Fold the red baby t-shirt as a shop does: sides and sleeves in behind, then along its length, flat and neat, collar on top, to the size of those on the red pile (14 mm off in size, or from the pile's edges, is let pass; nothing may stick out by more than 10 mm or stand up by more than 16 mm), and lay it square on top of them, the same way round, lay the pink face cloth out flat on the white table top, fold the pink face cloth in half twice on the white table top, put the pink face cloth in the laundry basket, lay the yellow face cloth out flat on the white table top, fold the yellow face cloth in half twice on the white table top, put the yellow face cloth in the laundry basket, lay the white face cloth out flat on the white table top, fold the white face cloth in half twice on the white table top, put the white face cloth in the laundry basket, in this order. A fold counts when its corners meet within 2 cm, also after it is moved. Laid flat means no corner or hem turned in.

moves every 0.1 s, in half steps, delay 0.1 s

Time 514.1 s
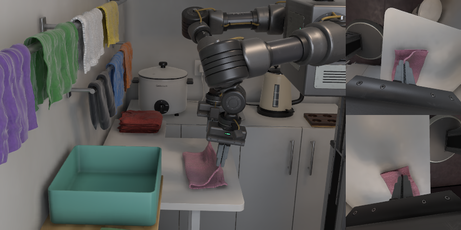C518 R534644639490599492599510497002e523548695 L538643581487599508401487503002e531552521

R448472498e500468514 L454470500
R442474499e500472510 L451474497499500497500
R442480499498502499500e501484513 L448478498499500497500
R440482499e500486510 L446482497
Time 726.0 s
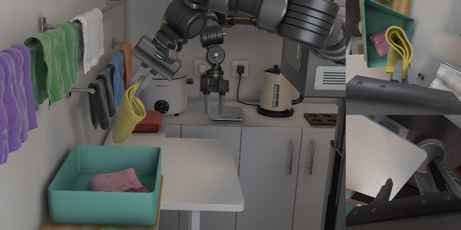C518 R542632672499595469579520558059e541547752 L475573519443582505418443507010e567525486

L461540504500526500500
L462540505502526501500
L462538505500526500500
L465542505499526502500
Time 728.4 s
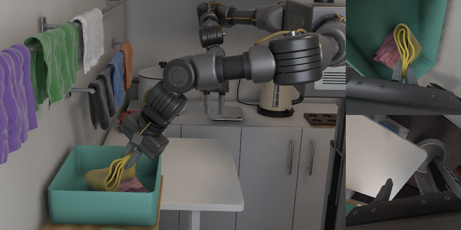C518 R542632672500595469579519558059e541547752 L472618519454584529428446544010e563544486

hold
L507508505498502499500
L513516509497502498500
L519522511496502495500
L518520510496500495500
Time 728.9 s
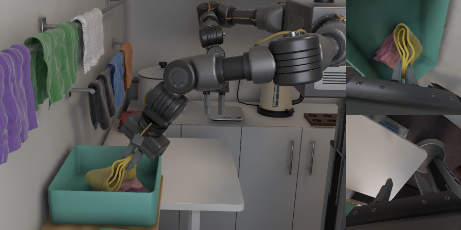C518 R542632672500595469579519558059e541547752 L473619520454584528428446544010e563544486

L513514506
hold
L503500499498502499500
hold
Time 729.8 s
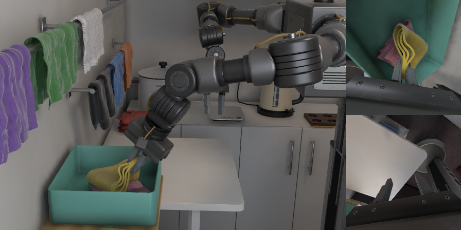C518 R542632672500595469579519558059e541547752 L475622521456586527427448545016e563545486

L491494506
L494496505
hold
L504496498498500496500
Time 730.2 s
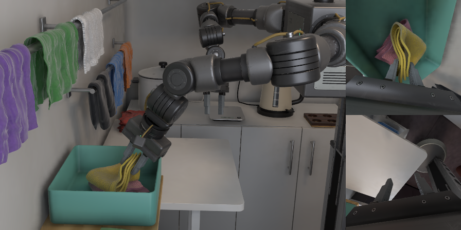C518 R542632672500595469579519558059e541547752 L474621522456586527427448545028e562544487

L510494492494500491500
L517490490492500487500
L518490488491500484500
L520488489491500484500
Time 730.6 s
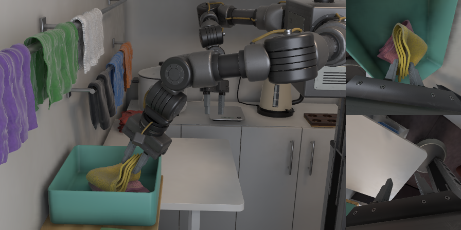C518 R542632672500595469579519558059e541547752 L475620521460588525425453547028e560543487

L518484488490500486500
L520482489490500486500
L518482488490500486500e486472513
L517478490494500488500
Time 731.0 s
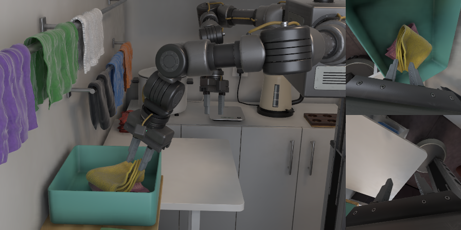C518 R542632672500595469579519558059e541547752 L479617519469593519421464549028e558539489

L513466492496500492500
L513460492496500495500
L513456492496500495500
L512466494
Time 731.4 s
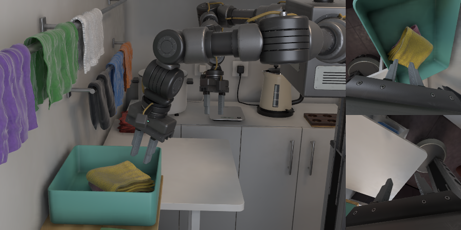C518 R542632672500595469579519559059e541547752 L482611517475596516419470550028e557534490

L504480498
hold
hold
hold
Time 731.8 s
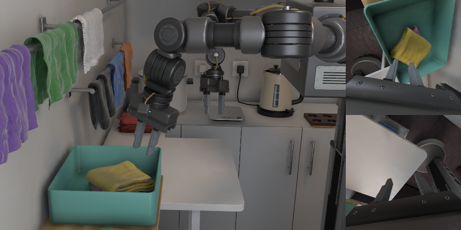C518 R542632672500595469579520558059e541547752 L483607516476596515418472550028e558532490

R487482486495490511494 L506486495503508507500
R477464474489478519488 L510472490507514515500
R470454467486472524500 L512462486509518518500
R471452465486470527495 L513464485511520520500
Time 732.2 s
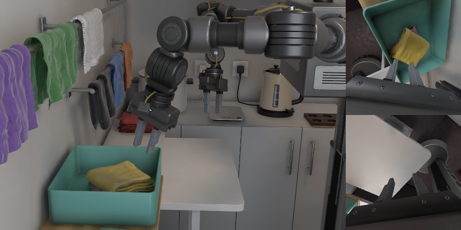C518 R540629670496594466573526563047e541546753 L484605515473595518422468553028e561532488

R467452463486472527500 L512464486508520520500
R466454464485472526493 L511464488508520520500
R468454466485472526500 L510462490509518518500
R470454467485472526495 L511462488511518520500
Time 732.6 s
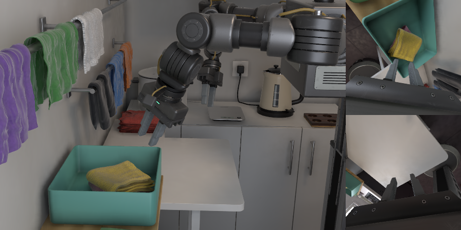C518 R534619663488589455554544572035e543544754 L486597513464589527435455561028e571533482

R469452464485470526500 L512462489511520520500
R469454464486472527500 L512464486510520521500
R466452462488476528500 L504464488506518523500
R464454458488480531500 L497468491503516524500
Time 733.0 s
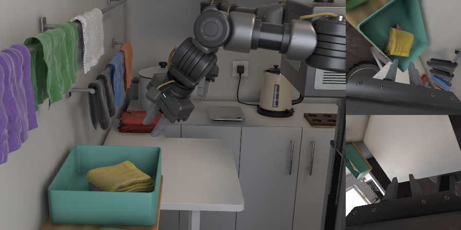C518 R527610656483581444530558575030e544544756 L488590510456582538450443565028e580536478

R462454457490480532500e489494488 L492470494502516526500
R463456455490482532500 L492472494502516526500
R461454454492482533500 L491470492501516527500
R463454455490482532500 L494470491502516526500
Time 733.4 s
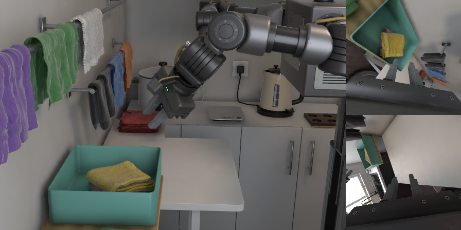C518 R520601648475572436506567574030e542544754 L487584509448573545468435569028e586537476

R462452457492482533500 L491468492502516526500
R465452456490482532500 L492468494502516526500
R465454456490482532500 L492468494501514527500
R465454456492482533500 L493468493501514527500
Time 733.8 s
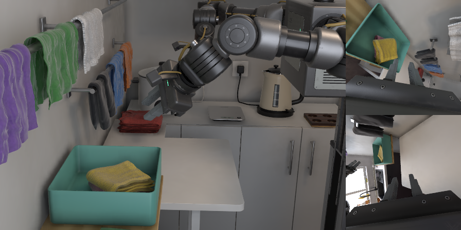C518 R513592639469562428482570569030e540545751 L485578507441563551487430571028e590539474

R462454457493486534500 L489470492498514528500
R459454454495490535500e481502475 L484472491497512529500
R456458455495494535500e481500472 L483472493494512530500
R458458456496496534500e483500469 L482472495493510531500
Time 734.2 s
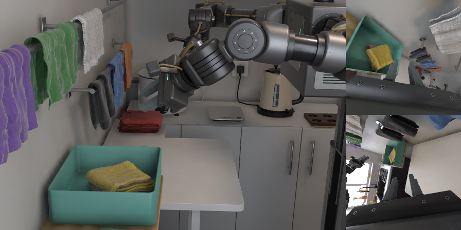C518 R506583630463551422460567563030e537546747 L483572506436552556507431572028e592541474

R458456456496496534500 L482470495493510531500
R458454456496496534500 L483470493493510531500
R459456454496494534500 L481470492493510531500e502498501
R458456456496494534500 L481472492494510530500e497498501
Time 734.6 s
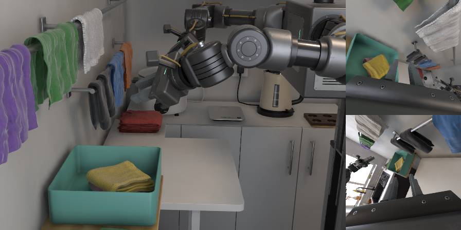C518 R497575621456540420444557560030e534547740 L480567504430541559526438574028e593542473

R459456457496494534500 L482472495494512530500e494498501
R459458457496496534500 L483474496493512531500
R456462455499500533500 L480476498490508532500
R454468451502504533500 L476478500490506532500
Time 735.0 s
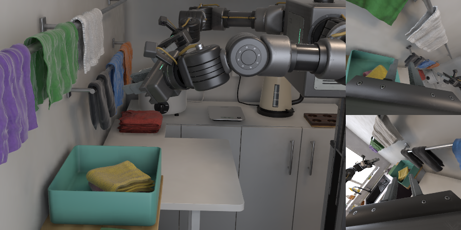C518 R489567613451527417430544556030e531549734 L476561503428529563543449574028e593542473

R452472450503508531500 L474482502487506532500
R450474449504508529500 L474484502487504532500
R450472449502508528500 L474484502487504532500
R452472450504508529500 L473482503487504532500
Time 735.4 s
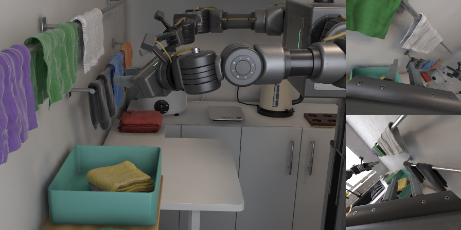C518 R480561603443518420424528559030e527550723 L471558503425518564556466576028e590543474

R454472451504508529500 L474482502486504534500
R453472452504508529500 L476482503486504534500
R452472450501508530500 L476484503487506532500
R457474453502508528500 L478484504488506531500
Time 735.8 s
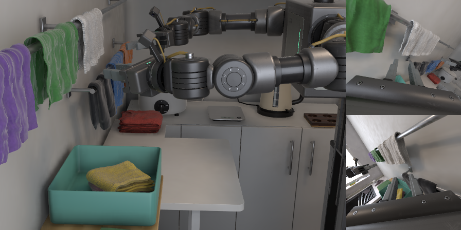C518 R470555593437508423424511564030e524551710 L466554503424507565563487576028e585544475

R471482468502506518500 L484490501491502520500
L493494503496500509500
hold
hold
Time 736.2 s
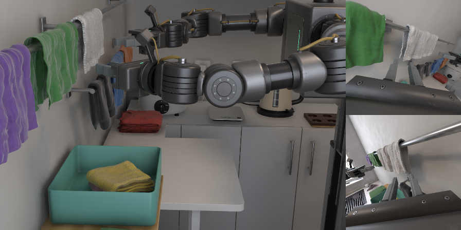C518 R464552586433501425425500567030e523551702 L463553503425500566566501575028e581545477

L502498501
hold
R498502499
R497502498
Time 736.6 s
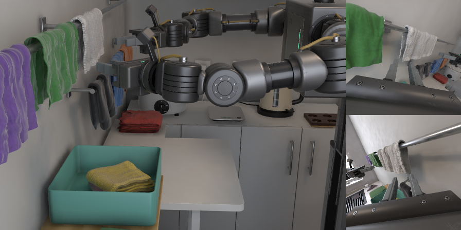C518 R464551586433500425425500567030e523551702 L463552504425500566566501575028e581545477

hold
hold
R502500501
hold
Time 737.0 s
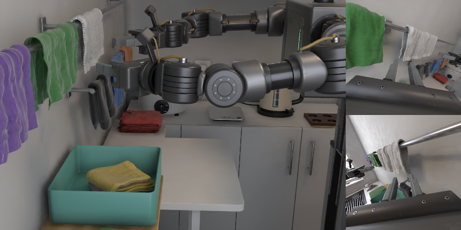C518 R464552586433500425425500567030e523551701 L463552504425500566566500575028e581545477

hold
R485502483 L484504520500502500500
R469504464e499496453 L467508540
R458508451499500502500e500498437 L455512554501504498500
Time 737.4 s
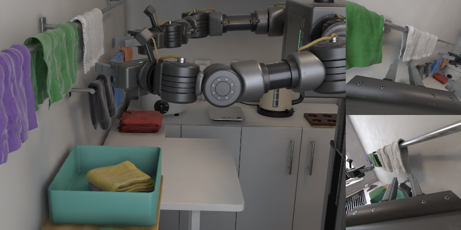C518 R462552584433500425425500567030e523551700 L462552506425500567567501575028e580545477

R459508454 L456514550
R467506463 L465508539
R478500472 L475502529
R483498479 L481498523
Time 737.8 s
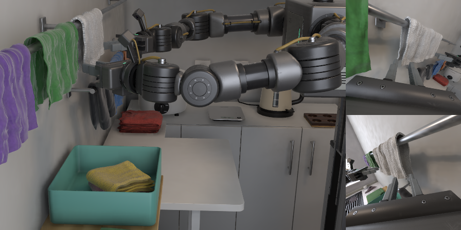C518 R454554575433500425425500567030e523551689 L453555514426500568568500574028e572546481

R485498480 L482498522
R480498479 L480498522
R479500481 L477500518
R487500486 L485500511
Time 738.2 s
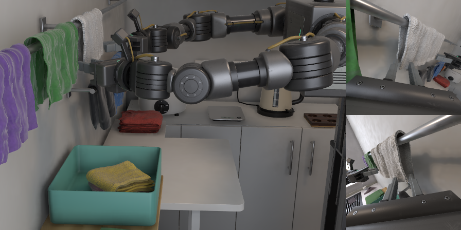C518 R451553571433500425425500567030e524551682 L450554519426500568568500574028e568546483

hold
hold
hold
hold
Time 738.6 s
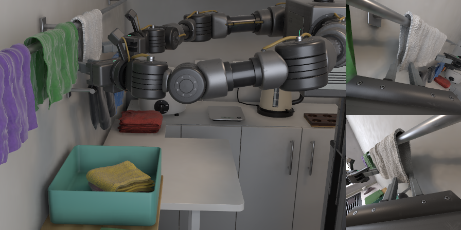C518 R450553570433500425425500567030e524551679 L448554520426500568568500574028e566546484

hold
R499498502
hold
hold
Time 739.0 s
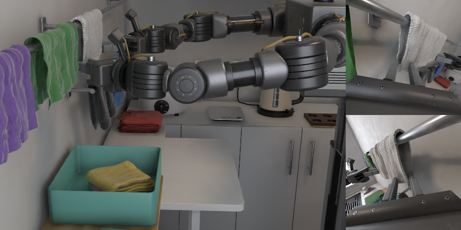C518 R450553570433500425425500567030e524551679 L448555520426500568568500574028e566546484

hold
hold
R500500500
hold
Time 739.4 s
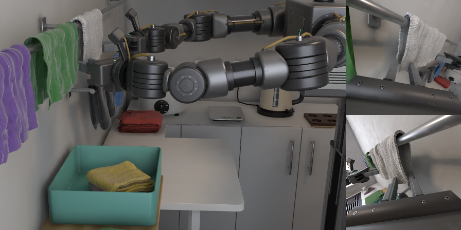C518 R450553570433500425425500567030e524551679 L448554520426500568568500574028e566546484

hold
R502500501500500500490 L502498501500502500490
R502500501500500500490 L501498503500502500490
R500500500500500500490 L501500503500500500473
R500500500500500500490
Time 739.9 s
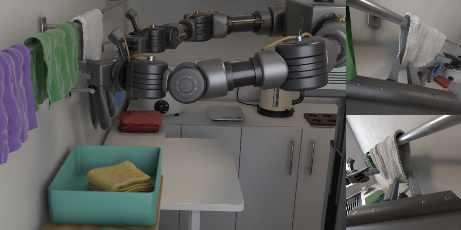C518 R450553570433500425425500567020e524551679 L448554520427500568568500573018e565546484

R500498500500500500490
R502498501500500500490
R502498501500500500495
R502500501500500500495
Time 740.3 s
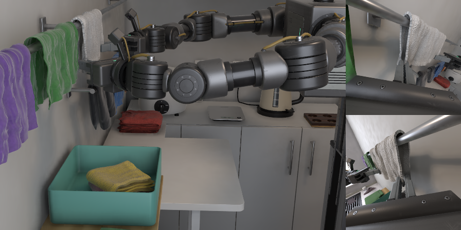C518 R450553570433500425425500567010e524551679 L448555520427500568568500573003e566546484

R499500502500500500495
L500498500
R500500500
hold
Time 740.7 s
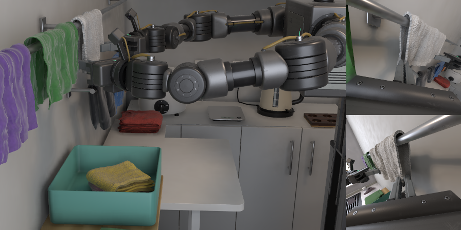C518 R450553570433500425425500567010e524551679 L448554520427500568568500573003e566546484

hold
hold
hold
hold
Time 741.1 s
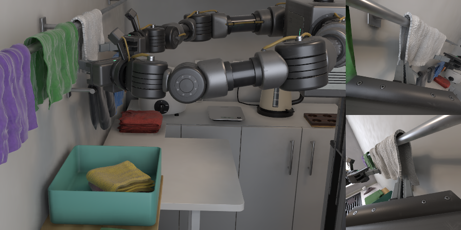C518 R450553570433500425425500567003e524551679 L448554520427500568568500573003e566546484

hold
hold
hold
hold
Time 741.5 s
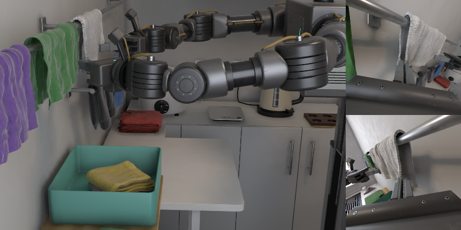C518 R450553570433500425425500567003e524551679 L448554520427500568568500573003e566546484

hold
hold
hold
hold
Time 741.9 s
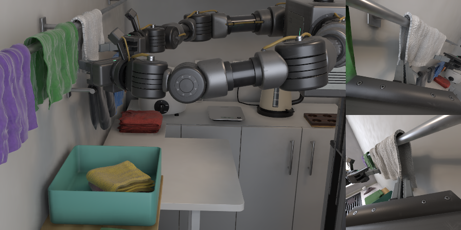C518 R450553570433500425425500567003e524551679 L448554520427500568568500573003e566546484

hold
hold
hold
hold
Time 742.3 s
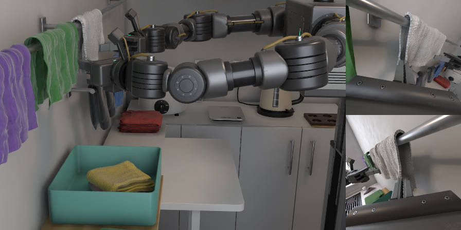C518 R450553570433500425425500567003e524551679 L448554520427500568568500573003e566546484

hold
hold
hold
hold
